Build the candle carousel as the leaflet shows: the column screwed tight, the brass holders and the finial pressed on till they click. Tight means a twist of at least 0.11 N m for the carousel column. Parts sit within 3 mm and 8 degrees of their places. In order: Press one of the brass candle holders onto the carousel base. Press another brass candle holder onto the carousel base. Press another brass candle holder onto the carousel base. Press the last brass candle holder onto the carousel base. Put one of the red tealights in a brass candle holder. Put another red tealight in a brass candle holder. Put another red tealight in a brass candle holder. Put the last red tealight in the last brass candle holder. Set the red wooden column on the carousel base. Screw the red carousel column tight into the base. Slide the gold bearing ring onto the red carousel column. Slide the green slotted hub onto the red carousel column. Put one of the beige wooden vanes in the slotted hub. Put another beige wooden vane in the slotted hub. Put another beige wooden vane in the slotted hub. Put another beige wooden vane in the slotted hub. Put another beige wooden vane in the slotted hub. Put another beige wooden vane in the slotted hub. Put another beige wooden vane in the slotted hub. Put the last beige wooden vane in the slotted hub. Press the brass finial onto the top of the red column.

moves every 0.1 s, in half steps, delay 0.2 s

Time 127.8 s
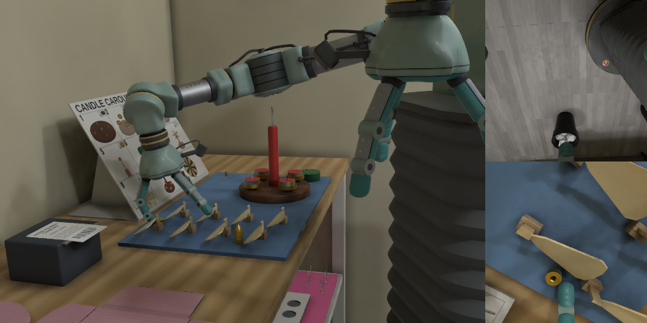C513 R459589517518598506478510403142t500388626i598556627m461522646e513519541 L542533379500600500485500599142t500582647i571459647m429459647e581493324

R515498533
hold
R504496506
hold
hold
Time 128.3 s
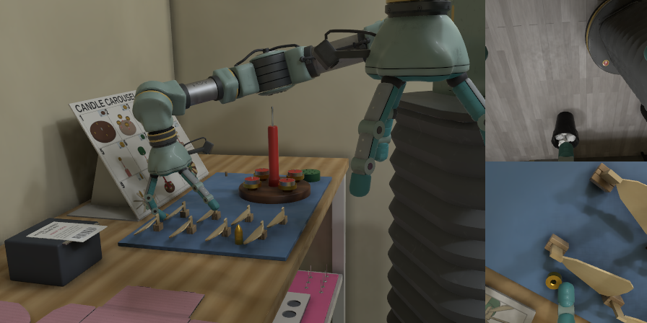C513 R462589524517598506478510403142t500388626i598556627m461522646e516519549 L542533380500600500485500599142t500582647i571459647m429459647e581493324

R494496498
R491496497
R490496498
R497498503
R507498511
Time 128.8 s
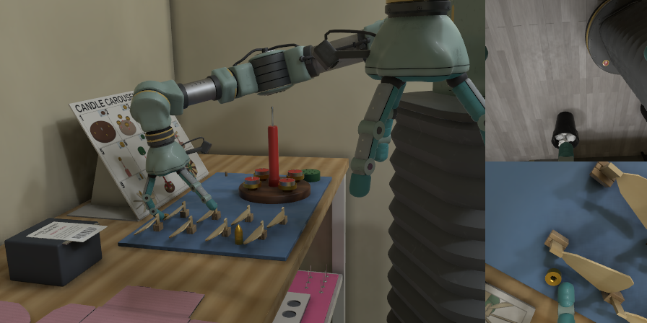C513 R460588524518598506478510403142t500388626i598556627m461522646e515518547 L542533380500600500485500599142t500582647i571459647m429459647e581493324

R513498517
R517498523
R516498525
R513498517
hold
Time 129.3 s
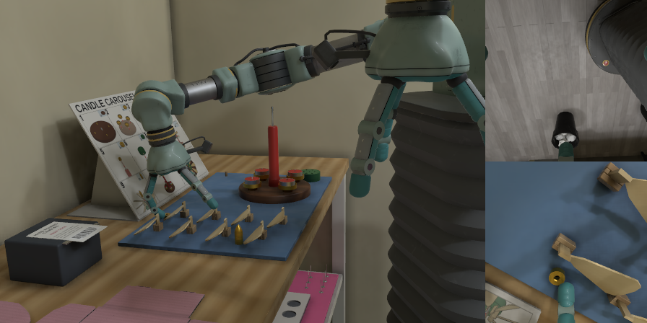C513 R461589526518598506478510403142t500388626i598556627m461522646e515518549 L542533379500600500485500599142t500582647i571459647m429459647e581493324

hold
hold
R505496493
R506496489
R507496492
R506498500
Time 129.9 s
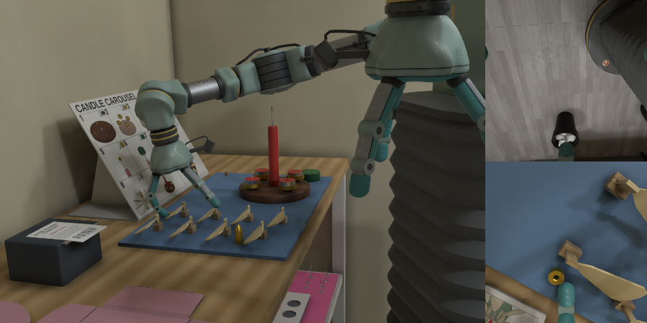C513 R462589528518598506478510403142t500388626i598556627m461522646e517518551 L542533379500600500485500599142t500582647i571459647m429459647e581493324

R508498512
R511498521
R513498528
R513498528
R509498521
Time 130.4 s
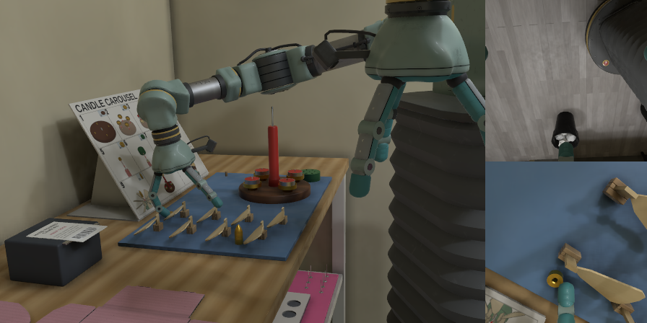C513 R463589529518598506478510403142t500388626i598556627m461522646e517518553 L542533379500600500485500599142t500582647i571459647m429459647e581493324

hold
hold
hold
R502486501
R502470501
R503442499
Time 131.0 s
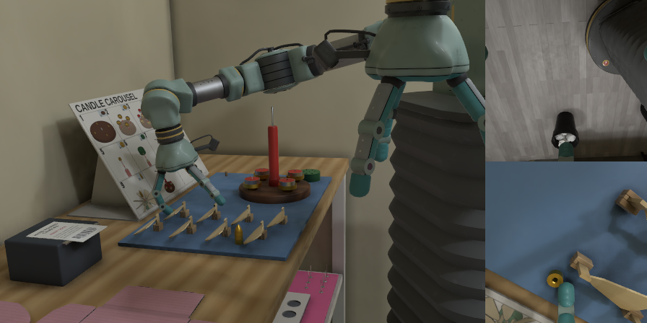C513 R464589532518598506478510403142t500388626i598556627m461522646e519518556 L542533379500600500485500599142t500582647i571459647m429459647e581493324

R501422496
R501416496
R501426496498500499500
R503452499
R503476499
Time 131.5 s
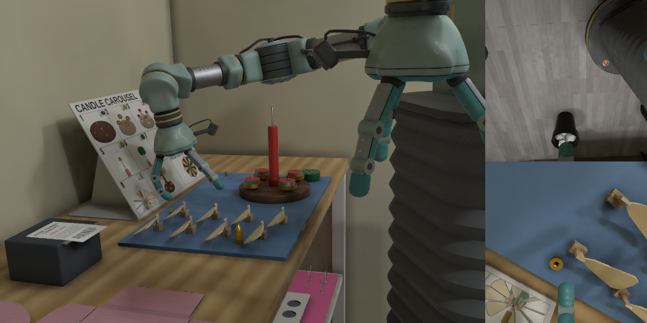C513 R464578531517598506478510403142t500388626i598556627m461522646e518512558 L542533380500600500485500599142t500582647i571459647m429459647e581493324

hold
hold
Rt500501500
Rt500504504i496498504m495503502
Rt500513511i488493511m488507503
Rt500519514i479488516m476514502
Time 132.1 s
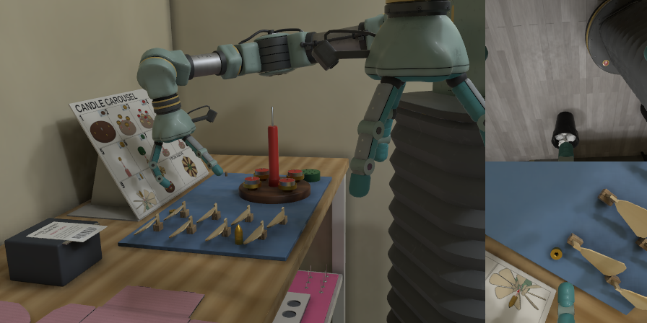C513 R464572531518598505478509403142t500388626i598556627m461522646e518509558 L542533380500600500485500599142t500582647i571459647m429459647e581493324

Rt500520514i477487516m476514500
Rt500517510i483490511
Rt500512506m488507497
hold
hold
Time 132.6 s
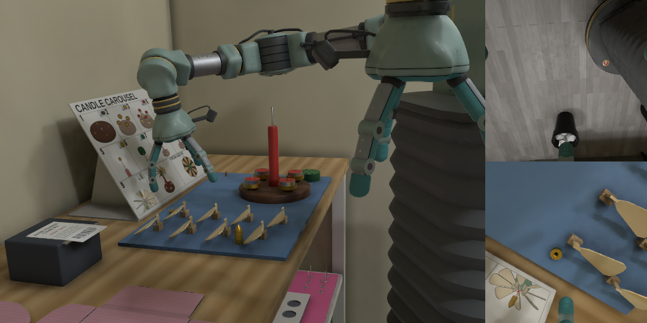C513 R464572531518598505478509403142t500411643i575543644m435537649e518509558 L542533380500600500485500599142t500582647i571459647m429459647e581493324

R498476499t500505500i496498500m503498499
R494454498499494502500t500512501i489494500m510494500
R485432499494476504500t500512501m510494500
R480428501491450507500t500510500i491495499m510494499
R475448506485418512500t500507500i491495500m510495500
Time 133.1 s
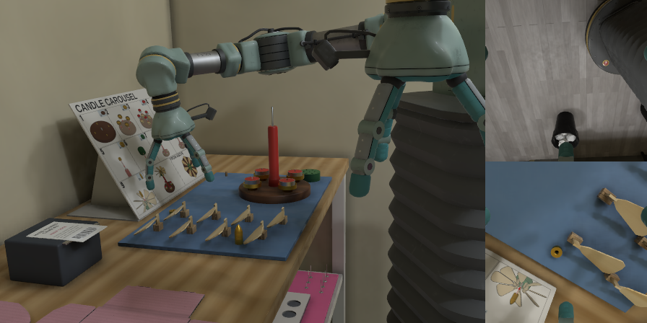C513 R464570531518598505479509403138t500422646i567539647m434538647e517507558 L542533380500600500485500599142t500582647i571459647m429459647e581493324

R474476507483394517500t500506500i490494500m510494500
R476510508483382517500t500505500i490494500m511494500
R478534509487388519500t500506500i490494500m510494500
R485566507493418514500t500507500i490494500m510494500
R492588505497450509500t500508500i490494500m511494499
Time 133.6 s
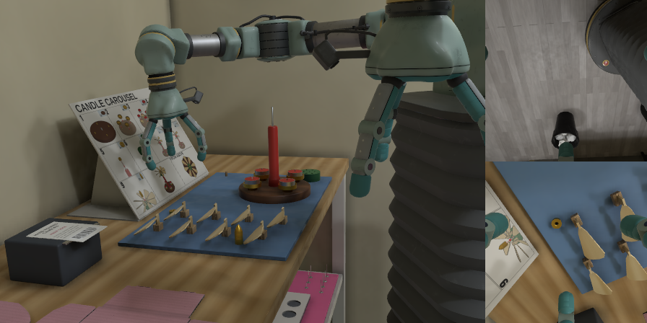C513 R458561531507600502533500406106t500436647i552530647m449529647e518501560 L542533379500600500485500599142t500582647i571459647m429459647e581493324

R499594502t500509500i490494497m510494495
R502578501499492502500t500509499i490494492m510494491
R503548499t500509500i490494489m511493487
R504522500t500509499i489494489m510494491
Rt500512493i490494492m510494494
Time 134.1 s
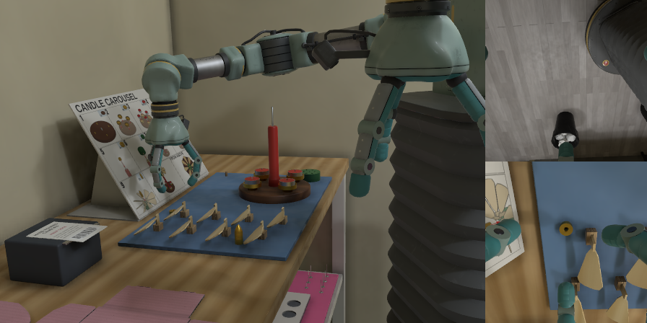C513 R455578532500600500567500425074t500448647i536521644m465520642e519510561 L542533380500600500485500599142t500582647i571459647m429459647e581493324

Rt500512490i490494496m509495498
Rt500512487i492495498m505497499
R502498501t500511492i495497500m504498500
Rt500509495
Rt500507499
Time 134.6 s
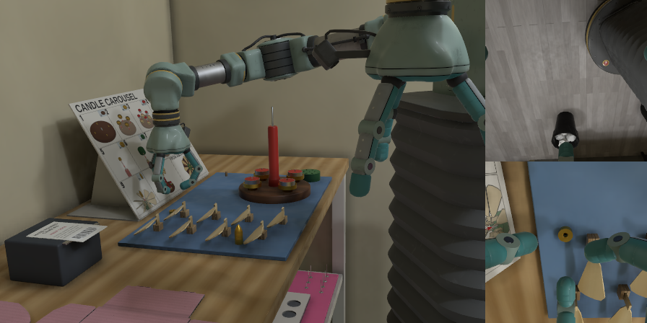C513 R456581532500600500567500425040t500465637i522512633m479512633e520512561 L542533380500600500485500599142t500582647i571459647m429459647e581493324

Rt500505500
Rt500502501
Rt500503500
hold
hold
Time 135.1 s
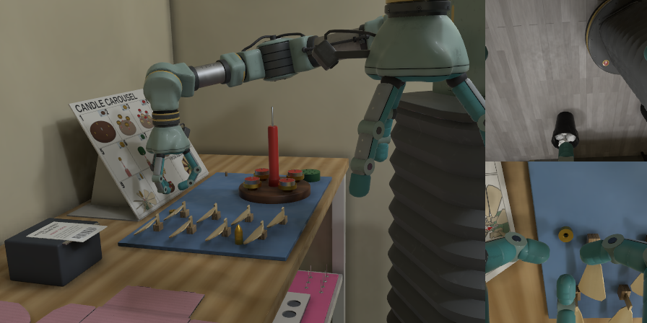C513 R455581532500600500567500425029t500476633i519511633m481511633e520512561 L542533380500600500485500599142t500582647i571459647m429459647e581493324

R502514501
R502534501
R502558501
R502568501
R502564501
R503548499
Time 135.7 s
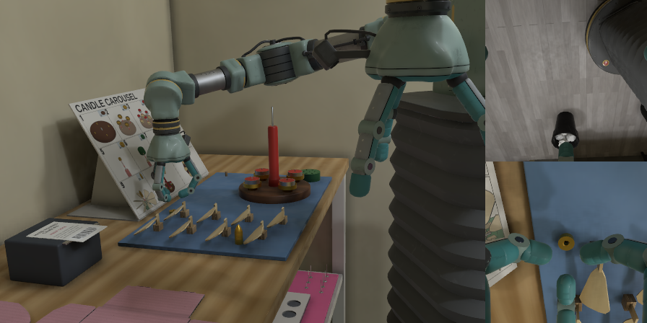C513 R455587532500600500567500425028t500478633i519511633m481511633e520514560 L542533380500600500485500599142t500582647i571459647m429459647e581493324

hold
R504510500
hold
hold
hold
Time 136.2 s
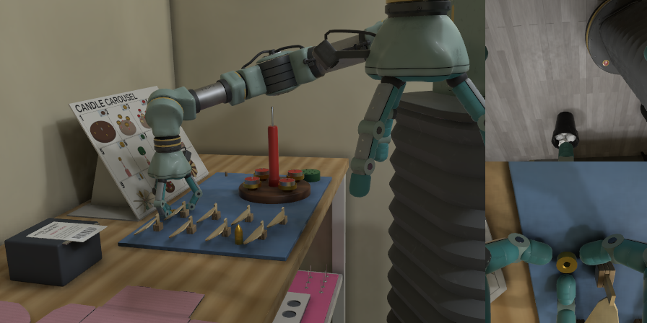C513 R455595532500600500567500425028t500478633i519511633m481511633e520520557 L542533380500600500485500599142t500582647i571459647m429459647e581493324

Rt500504500i496498500m504498500
hold
Rt500504500i496498500m504498500
Rt500504500i496498500m504498500
Rt500504500i496498500m504498500
Rt500504500i496498500m504498500
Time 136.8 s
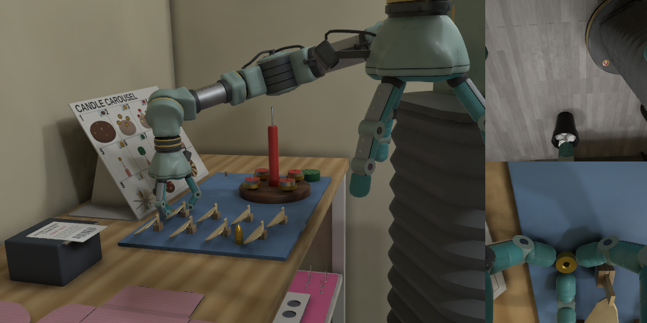C513 R455595532500600500567500425021t500482633i516509632m484509632e520520557 L542533379500600500485500599142t500582647i571459647m429459647e581493324

Rt500504500i496498500m504498500
Rt500500499i499499499m501499499
Rt500501498i496498497m504498497
Rt500502497i495498496m505497496
R502498501t500503498i495498497m505498497
R502492501t500503499i496498498m504498498
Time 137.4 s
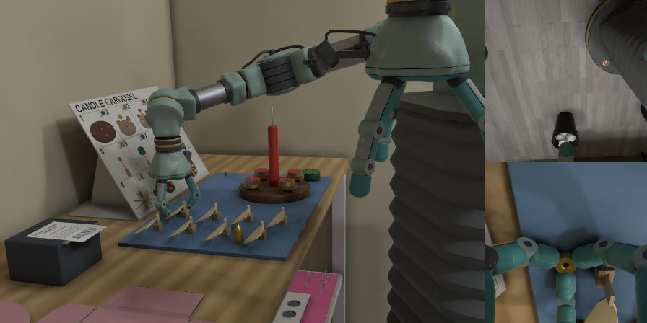C513 R455595532500600500567500425014t500484632i513507632m487507632e520520557 L542533379500600500485500599142t500582647i571459647m429459647e581493324

R502482501
R504466501
R509448505
R523426513
R540404523
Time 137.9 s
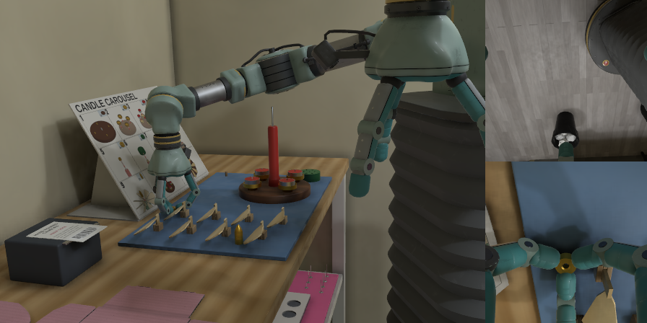C513 R455592532500600500566500425013t500485632i512507632m487507632e520519558 L542533380500600500485500599142t500582647i571459647m429459647e581493324

R564392534
R585388546
R601392556
R609396562
R611400562
